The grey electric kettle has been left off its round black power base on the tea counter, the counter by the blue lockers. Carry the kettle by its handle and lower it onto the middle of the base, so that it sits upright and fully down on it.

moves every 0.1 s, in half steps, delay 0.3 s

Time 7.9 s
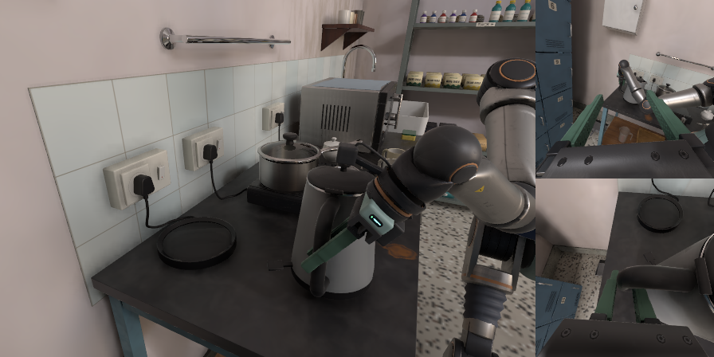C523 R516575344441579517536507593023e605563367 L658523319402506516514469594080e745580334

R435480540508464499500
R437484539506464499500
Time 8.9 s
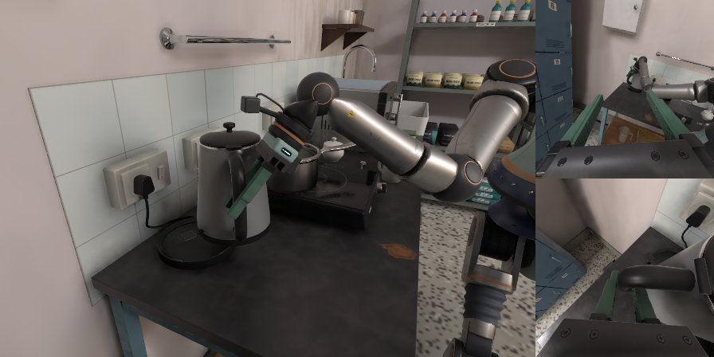C523 R483566363443579478473507596023e581553376 L658523319402506516513469594080e745580334

R475510516508480503500e477474515
R481516515506484503500e484482512
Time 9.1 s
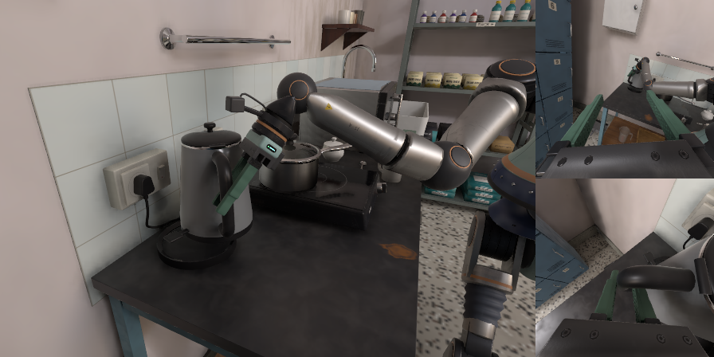C523 R478567367446579472462507592023e576548377 L658523319402506516513469594080e745580334

R491518509e496490501
R497514506e505500495
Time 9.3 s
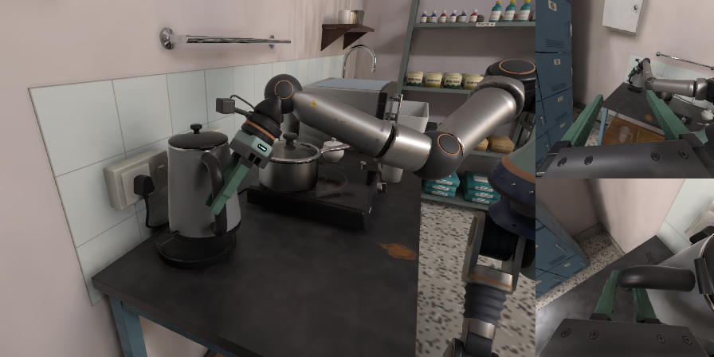C523 R474568368449579467453506588023e573544380 L658523319402506516513469594080e745580334

R502508500506500503500e507504493
Re505502495
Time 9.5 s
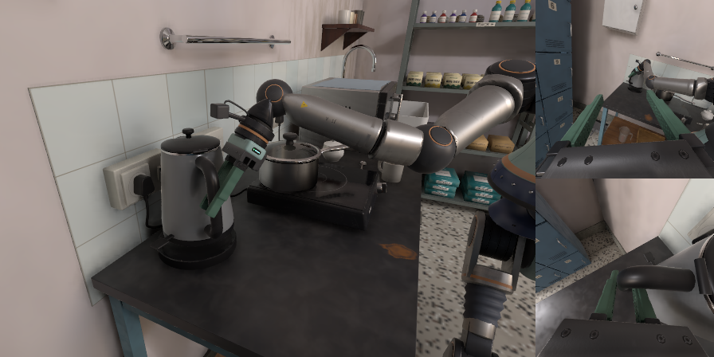C523 R472571370451579464448507585023e570542382 L658523319402506516513469594080e745580334

hold
hold
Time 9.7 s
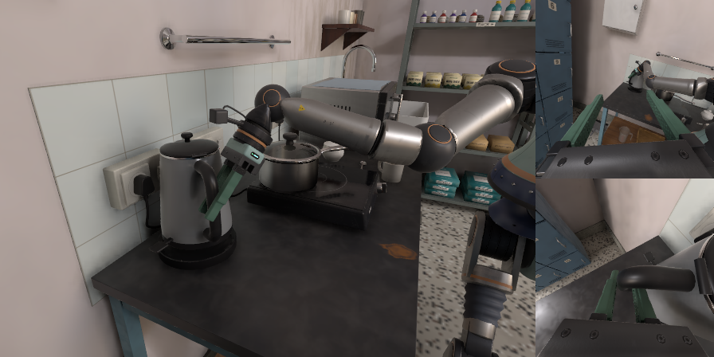C523 R472573370451579464448507585023e570541382 L658523319402506516513469594080e745580334

R502492500505500505500
hold
